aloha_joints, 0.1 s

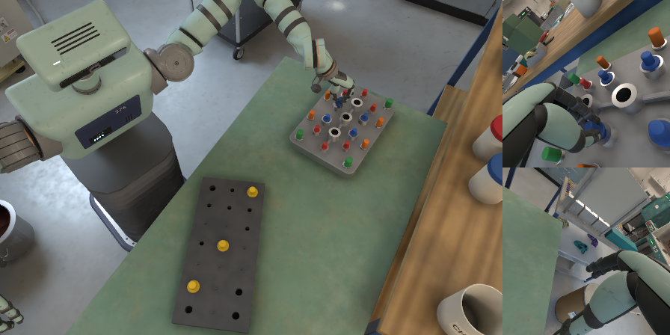R joints 157 95 -95 103 -122 116 -169, 508 -324 335, 0 0 -100, 98 -21 0, 81, tips 13 -10 103, 18 89 104, 3 90 105. L joints 58 123 -55 107 90 -61 93, 489 583 73, 4 3 -100, -64 -77 -5, 4, tips 12 -30 104, 20 -46 106, 5 -48 105. Torso joints 101. Base. Camera 845 -125 908, -37 35 -86, 68 74 1
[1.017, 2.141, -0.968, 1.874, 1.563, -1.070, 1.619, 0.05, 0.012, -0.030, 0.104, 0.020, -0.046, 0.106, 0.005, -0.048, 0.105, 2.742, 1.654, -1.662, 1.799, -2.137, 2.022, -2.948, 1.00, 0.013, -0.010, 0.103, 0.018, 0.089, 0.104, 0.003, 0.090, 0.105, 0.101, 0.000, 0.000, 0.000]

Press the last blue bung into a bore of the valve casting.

[1.006, 2.126, -0.979, 1.874, 1.534, -1.055, 1.636, 0.00, 0.014, -0.042, 0.100, 0.019, -0.039, 0.103, 0.005, -0.042, 0.103, 2.741, 1.651, -1.662, 1.797, -2.137, 2.021, -2.947, 1.00, 0.013, -0.010, 0.103, 0.018, 0.089, 0.104, 0.003, 0.090, 0.105, 0.101, 0.000, 0.000, 0.000]
